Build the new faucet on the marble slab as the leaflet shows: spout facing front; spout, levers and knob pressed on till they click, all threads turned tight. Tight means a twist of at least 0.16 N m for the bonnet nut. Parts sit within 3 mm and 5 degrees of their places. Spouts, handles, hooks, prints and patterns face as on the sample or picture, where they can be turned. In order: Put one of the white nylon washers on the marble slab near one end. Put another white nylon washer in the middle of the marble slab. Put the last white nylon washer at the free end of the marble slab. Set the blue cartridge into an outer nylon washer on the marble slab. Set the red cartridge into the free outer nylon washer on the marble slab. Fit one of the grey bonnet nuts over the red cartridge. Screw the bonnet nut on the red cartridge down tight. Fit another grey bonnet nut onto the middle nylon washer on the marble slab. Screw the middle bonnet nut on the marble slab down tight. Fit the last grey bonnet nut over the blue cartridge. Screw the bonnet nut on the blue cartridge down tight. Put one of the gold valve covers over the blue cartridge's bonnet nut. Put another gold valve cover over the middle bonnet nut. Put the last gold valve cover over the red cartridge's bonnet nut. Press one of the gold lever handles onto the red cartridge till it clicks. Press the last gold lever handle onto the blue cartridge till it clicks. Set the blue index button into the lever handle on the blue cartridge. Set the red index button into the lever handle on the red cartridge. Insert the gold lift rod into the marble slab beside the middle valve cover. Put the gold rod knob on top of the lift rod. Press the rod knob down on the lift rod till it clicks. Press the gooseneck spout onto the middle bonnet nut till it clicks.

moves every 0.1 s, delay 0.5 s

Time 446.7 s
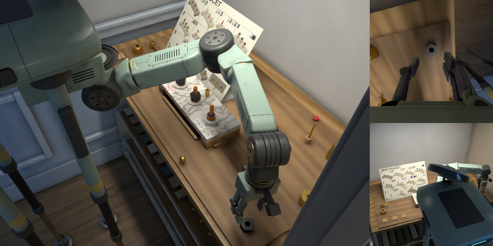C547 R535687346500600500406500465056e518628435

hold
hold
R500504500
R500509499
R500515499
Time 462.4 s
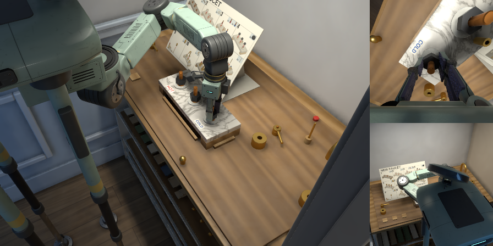C547 R516683433500600500534500594033e473639511

hold
R500500500500482500500
R500500500500464500500
R500500501500449500500e489475500
R500500500500442500500
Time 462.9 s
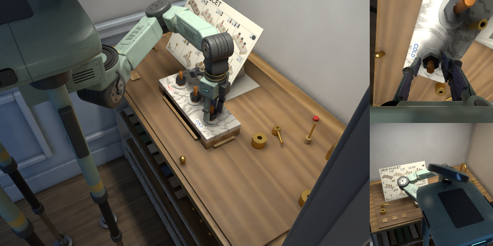C547 R516683433500600500559500580048e474642510

R500500500500437500500
R500500500500436500500
R500500500500437500500
R500499500500437500500e494487498
R500499500500437500500e499498500
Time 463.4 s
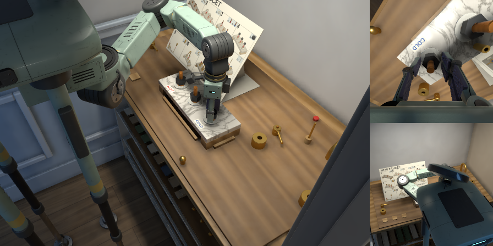C547 R516683433500600500510500599048e472636510

R500500500500437500500e500501500
R500500500500436500500e501502500
R500500500500436500500e501502500
R500500500500435500500e501502500
R500501500501436500500e502503500
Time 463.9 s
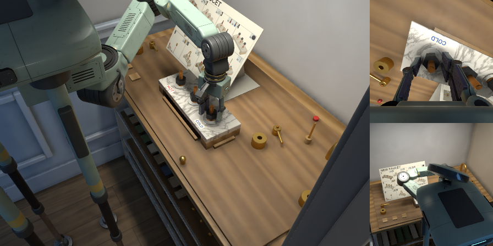C547 R516683433500600500415500553048e467623509

R500500500501437500500e500499500
R500500500500436500500e500501500
R500500500500437500500e498497500
R500500500500436500500e500501500
R500499500501436500500e501500500
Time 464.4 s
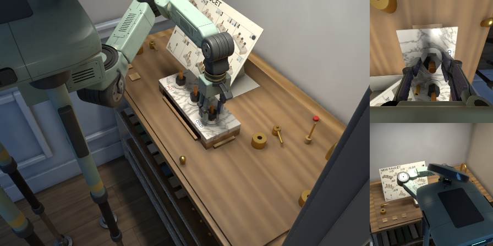C547 R516683433500600500415500447048e467624509

R500500500500435500500e500500500
R500500500500436500500e500501501
R499500500500438500500e498497500
R500500500501445500500e501502501
R500500500501453500500e501501500
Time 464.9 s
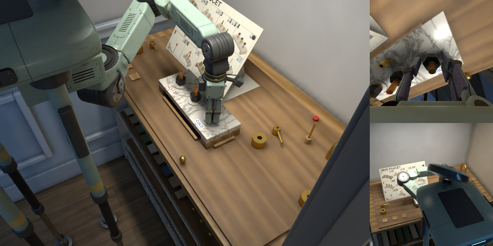C547 R516683433500600500511500401048e467624509

R500500500500465500500
R500500500500476500460
R500500500500488500460
R500500500500496500460
R500500500500500500460
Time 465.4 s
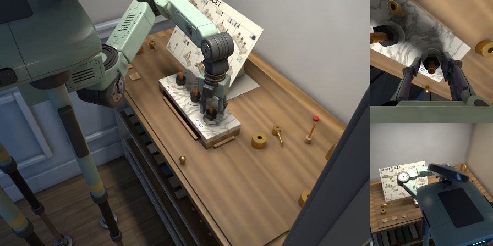C547 R516683433500600500592500460048e467624509

R500500500500500500464
hold
hold
hold
R500500500500503500500
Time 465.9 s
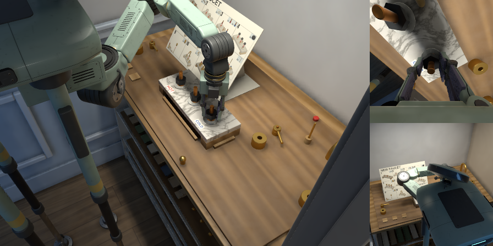C547 R516683433500600500599500489034e466622508

R500500500500518500500
R500500500500535500500
R500500500500550500500e510525505
R500500500500558500500
R500500500500563500500
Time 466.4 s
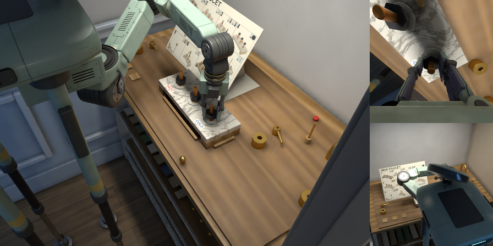C547 R516683433500600500599500489033e466622508

R500500500500563500500
R500500500500563500500e504511501
R500500500500563500500e498498501
R500500501500564500500e498498500
R500500501500565501500e499498500
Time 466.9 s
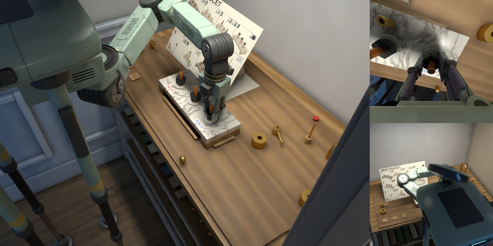C547 R516683433500600500565500424033e470631510

R500500501500564501500e501502500
R500500501500564501500e500499500
R500500501500564501500e501502500
R500500501500564501500e500500500
R500500501500564500500e501503500
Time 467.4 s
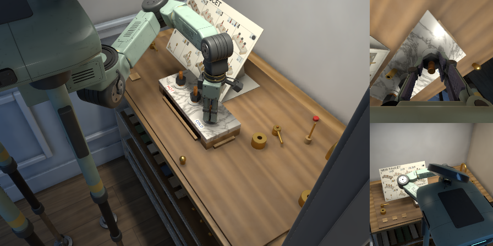C547 R516683433501600500460500408033e472636510

R501500501500564500500e498496500
R501500501500565500500e500500500
R501500501500565500500e498496500
R501500501500564500500
R501500501500563500500e499498500
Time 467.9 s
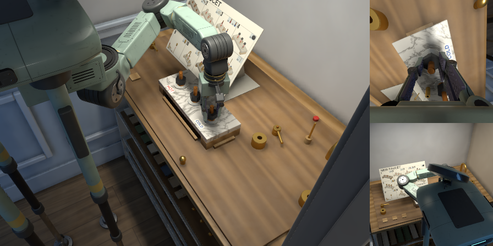C547 R516683433500600500400500496033e472636510

R501500501501563500500e502501499
R501500501500563500500e499495499
R501500501500556500500e500500500
R501500501500548500500
R501500500500535500500
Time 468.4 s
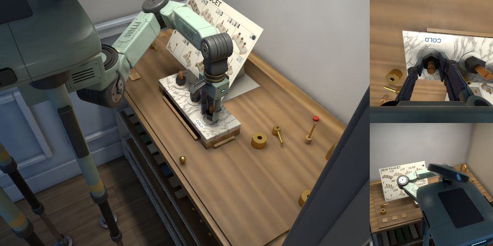C547 R516683433500600500453500588033e472637511

R501500500500523500515
R501500500500512500500
hold
hold
R500500500
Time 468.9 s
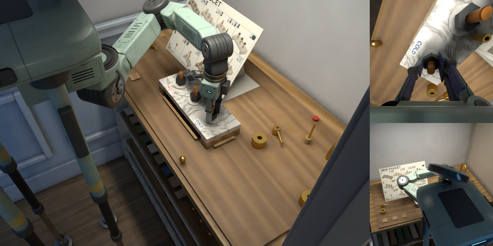C547 R516683433500600500547500589033e472638511

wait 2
R500500500500482500500
R500500500500464500500
R500500500500450500500
R500500500500444500500
R500500500500439500500
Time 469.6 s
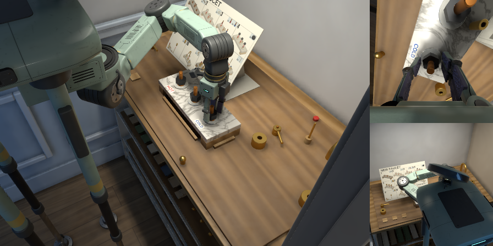C547 R516683433500600500559500580048e474640511

R500499500500439500500e488469495
R500500500500439500500e491477496
R500500500500438500500e495488498
R500500500500438500500e498497500
R500500500500439500500e499498499
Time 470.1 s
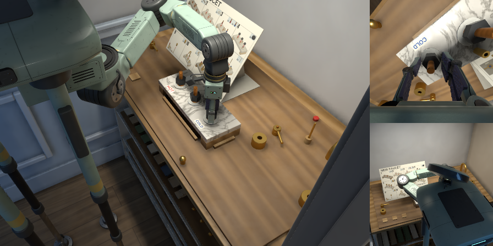C547 R516683433500600500501500600048e471633510

R500500500500439500500e500501500
R500500500500439500500e499499500
R500500500500440500500e501503501
R500500500500439500500e500501500
R500500500500439500500e501502500
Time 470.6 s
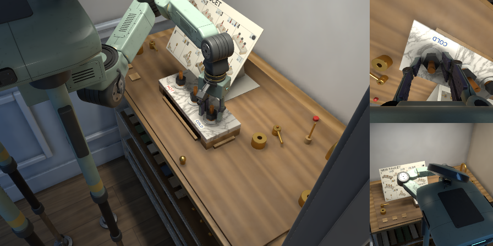C547 R516683433500600500412500548048e467624509

R500500500501438500500e502502500
R500500500500438500500e500500500
R500500500500440500500e499498500
R500500501500446500500e499499500
R500500500500453500500
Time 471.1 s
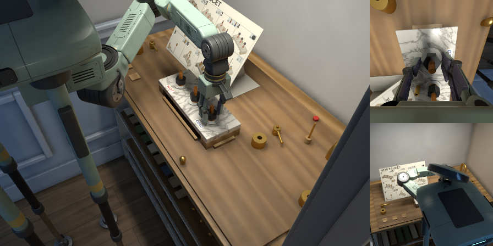C547 R516683433500600500415500447048e467624509

R500500500500465500500e499499500
R499499500501477500460e504507501
R500500500500489500460
R500501500500496500460
R500500500500499500460
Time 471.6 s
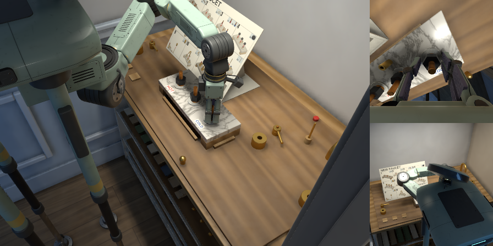C547 R516683433500600500504500400048e467624509

R500500500500500500465
hold
hold
hold
R500500500500503500500
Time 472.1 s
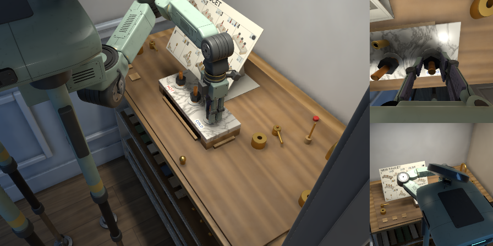C547 R516683433500600500540500409035e467625509

R500500500500518500500
R500500500500535500500
R500500500500550500500e510524503
R500500501500557500500
R500500501500559500500
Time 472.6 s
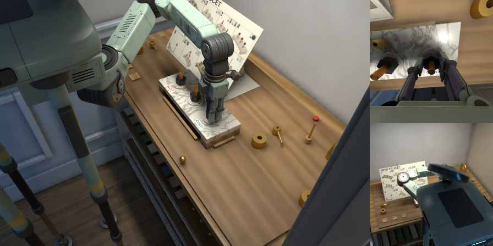C547 R516683433500600500541500409033e467625509

R500500501500561500500e503509501
R500500501500561500500e502505500
R500500501500561500500e498496500
R500500501500562500500e500501500
R500500501500561500500e498496500
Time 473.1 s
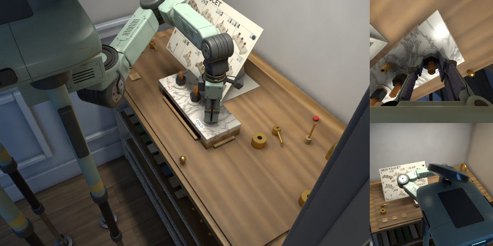C547 R516683433500600500479500402033e471634510

R500500501500562500500e500501500
R501500501500561500500e498497501
R501500502500560500500e500502500
R501500501500561500500e499498500
R501500501500561500500e500502501
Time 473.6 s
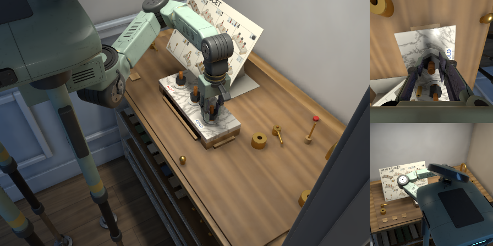C547 R516683433500600500404500472033e472636510

R501500501500561500500e498495500
R501500501500562500500e500501500
R501500501500560500500e498496500
R501500501500554500500
R501500501500547500500
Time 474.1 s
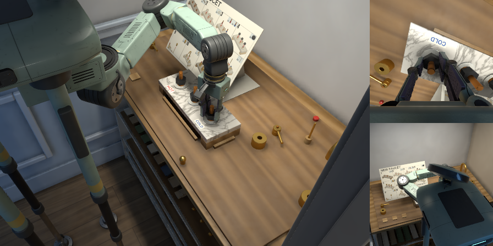C547 R516683433500600500430500571033e472637510

R501500500500536500500
R501500500500524500500
R501500500500513500500
hold
hold
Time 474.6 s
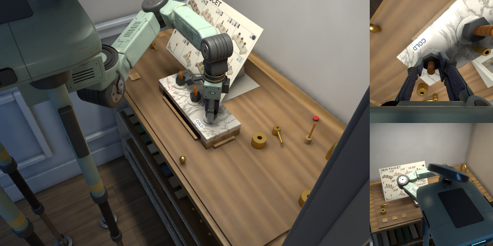C547 R516683433500600500525500597033e472636511

R500500501500504500514
hold
hold
hold
hold
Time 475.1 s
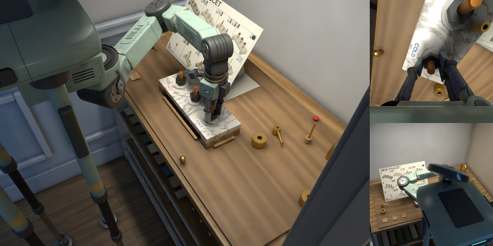C547 R516683433500600500556500583034e474641511

hold
hold
hold
R500494500
R500486500500500500518
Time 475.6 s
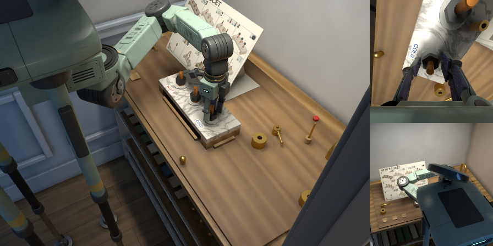C547 R516683433500600500559500581048e474641511

R501474499e500482496
R503466497500499500500e499470493
R509466490500497500500e506467488
R518472481500496500500
R529486470500495500500
R536498462500495500500
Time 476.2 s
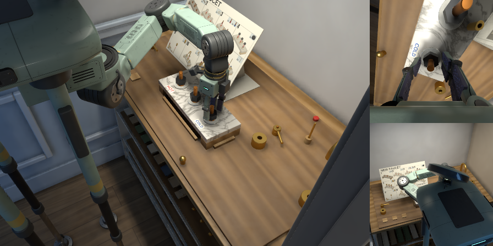C547 R516680433500600500559500581051e474640510

R539506458500494500500
R540508458500494500500
R541509457500494499500
R540509458500494499500
R540509458500494499500
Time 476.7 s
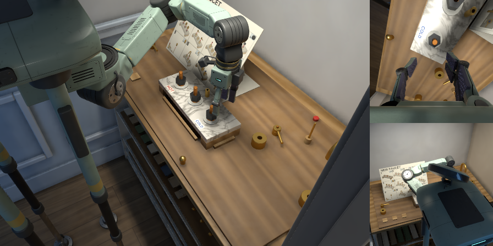C547 R523667426500600500555500584066e480627503

R541509457499494499500
R542509457499494499500
R541509458500494499500
R540509458500495498500
R541510457500495498500
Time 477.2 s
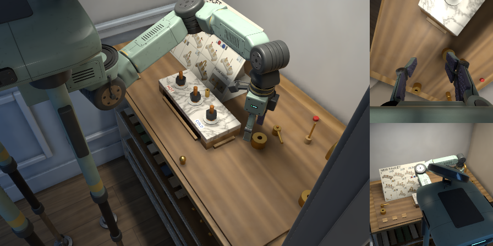C547 R544671402499600501545500589067e501624482

R541513457499494499500
R538516461500494499500
R531523468500494499500e507509452
R523528477500496498500
R514526488500497498500
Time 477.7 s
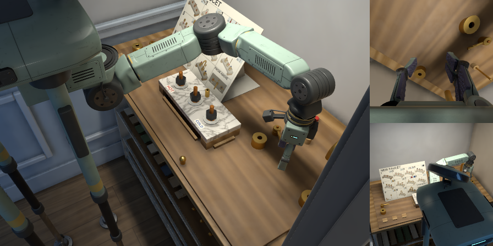C547 R565675380499600500536500593067e514626457

R506520495
R502511500
hold
hold
hold
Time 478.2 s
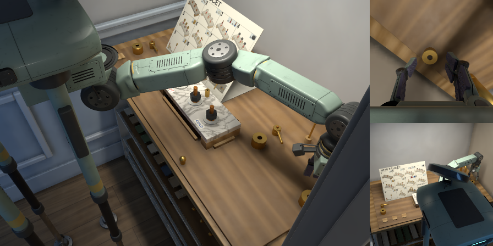C547 R580685363499600500528500596067e519632430

R500504500
R499509500
R499517500
R500520500
R500519500
R500513500
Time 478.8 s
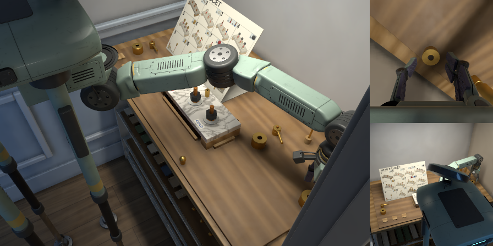C547 R581688363500600500527499596067e520634429

R500506500
hold
hold
R500500500499500500460
R500500500499500500460
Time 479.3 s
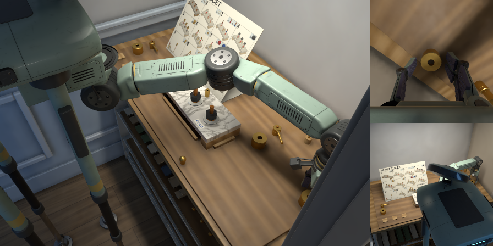C547 R581696363500600500527500596067e521638430

R500500500500499500460
R499500499500500500460
R500500500500500500460
R500500501500500500460
R500500500500500500490
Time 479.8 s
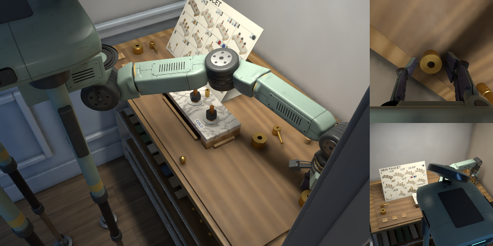C547 R581698363500600500527500596064e521639430

R500500500500500500490
R500500500500500500490
hold
hold
hold
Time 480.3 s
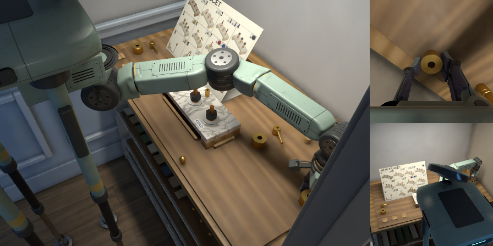C547 R581698363500600500526500596046e521639431

R500494500
R499486500
R496474504
R490465510
R480464522
R470469532
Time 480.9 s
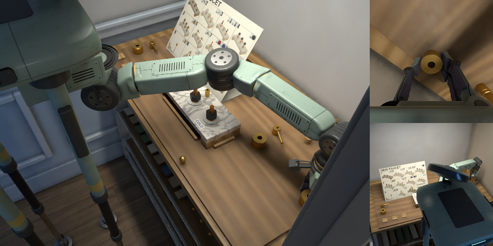C547 R581698363500600500527500596045e521639431

R463476540
R460482542
R460485543
R460486543501500502500e475485549
R460486543e472485547
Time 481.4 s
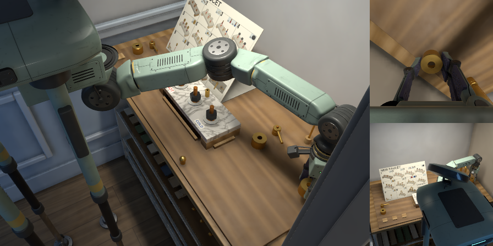C547 R578687365501600500526500596045e519632437

R459486543e469488546
R460485542e467491544
R460486543e464493543
R459485543
R459485543
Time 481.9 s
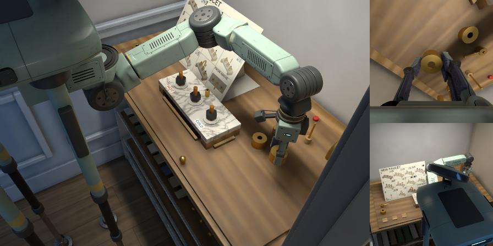C547 R559676386501600499527500596045e510623465

R460485543
R461487542
R463492539
R468498533e462507526
R480505522
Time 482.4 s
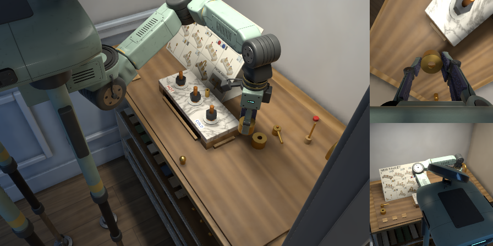C547 R537668410501600500527500596045e492618488

R490508511
R497507504
R500504501
hold
hold
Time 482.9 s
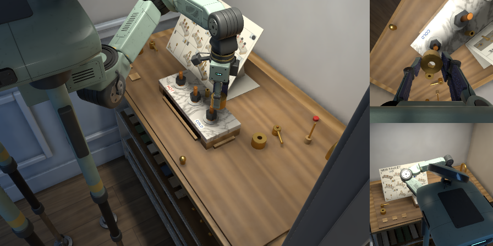C547 R518663430501600500526500596045e471620505

hold
hold
hold
R499505499
R499511499
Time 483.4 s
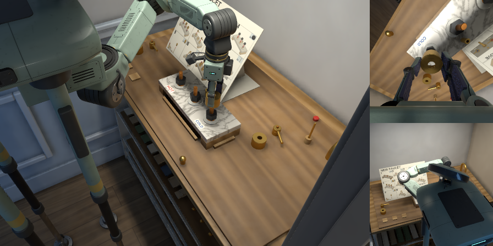C547 R516666433500600500527500596045e468622508

R499519499
R500524499
R500527500
R500526500
R500520500
R500515500
R500508500
